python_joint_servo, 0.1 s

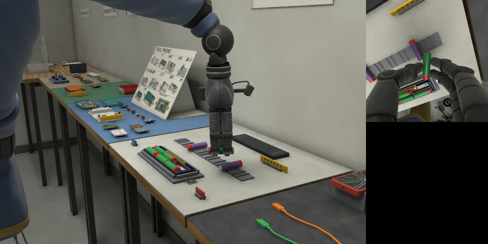R joints -4 133 6 114 -69 38 -109, 575 -565 79, 2 0 -100, -58 -82 -1, 13, tips 0 -19 176, 15 16 178, -15 16 178. Torso joints 370. Base. Camera -19 -1338 402, 51 82 -25, 84 -54 -3
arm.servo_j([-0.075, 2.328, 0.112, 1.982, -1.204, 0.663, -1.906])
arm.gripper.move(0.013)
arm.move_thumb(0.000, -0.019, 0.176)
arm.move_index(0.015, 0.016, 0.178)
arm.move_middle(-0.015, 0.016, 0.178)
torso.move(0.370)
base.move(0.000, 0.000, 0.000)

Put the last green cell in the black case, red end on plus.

arm.servo_j([-0.041, 2.300, 0.154, 2.056, -1.250, 0.662, -1.487])
arm.gripper.move(0.000)
arm.move_thumb(0.000, -0.012, 0.173)
arm.move_index(0.015, 0.011, 0.176)
arm.move_middle(-0.015, 0.011, 0.176)
